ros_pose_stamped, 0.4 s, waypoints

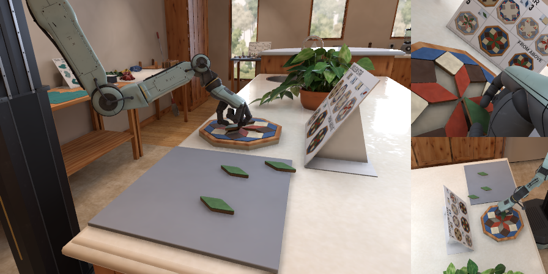R 591 261 958, 0 0 -100, 99 -14 0, 19, tips 22 29 130, 23 81 131, 8 54 76, -13 52 67. Base. Camera 692 -722 1297, -20 91 -36, 98 20 -3
pose: {position: {x: 0.5906, y: 0.2609, z: 0.9582}, orientation: {x: 0.754, y: 0.657, z: -0.001, w: 0.000}}
gripper: {position: 0.0192}
thumb: {thumb_x: 0.0221, thumb_y: 0.0295, thumb_z: 0.1295}
index: {index_x: 0.0229, index_y: 0.0811, index_z: 0.1309}
middle: {middle_x: 0.0079, middle_y: 0.0544, middle_z: 0.0758}
ring: {ring_x: -0.0135, ring_y: 0.0521, ring_z: 0.0673}
base: {forward: 0.0000, left: 0.0000, turn_left: 0.000}

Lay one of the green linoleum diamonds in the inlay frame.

pose: {position: {x: 0.5911, y: 0.2605, z: 0.9492}, orientation: {x: 0.757, y: 0.653, z: 0.000, w: 0.000}}
gripper: {position: 0.0041}
thumb: {thumb_x: 0.0223, thumb_y: 0.0364, thumb_z: 0.1272}
index: {index_x: 0.0240, index_y: 0.0743, index_z: 0.1288}
middle: {middle_x: 0.0079, middle_y: 0.0536, middle_z: 0.0764}
ring: {ring_x: -0.0135, ring_y: 0.0522, ring_z: 0.0673}
